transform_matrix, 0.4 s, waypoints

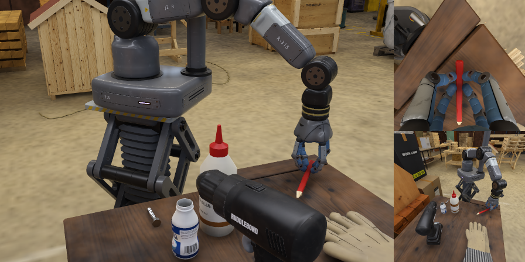R 71 506 30, -2 1 -100, 72 69 0, 17, tips 0 -15 123, 15 0 122, 0 15 122, -15 0 122. Camera 935 594 466, -84 -37 -39, -41 91 0
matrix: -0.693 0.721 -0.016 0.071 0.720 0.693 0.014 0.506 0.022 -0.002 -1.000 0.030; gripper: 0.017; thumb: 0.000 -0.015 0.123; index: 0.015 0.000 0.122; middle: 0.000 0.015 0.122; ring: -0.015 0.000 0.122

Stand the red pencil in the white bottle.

matrix: -0.401 0.884 -0.241 0.135 0.848 0.458 0.266 0.431 0.345 -0.098 -0.933 0.123; gripper: 0.002; thumb: 0.000 -0.010 0.120; index: 0.008 0.000 0.119; middle: 0.000 0.010 0.119; ring: -0.009 0.000 0.119
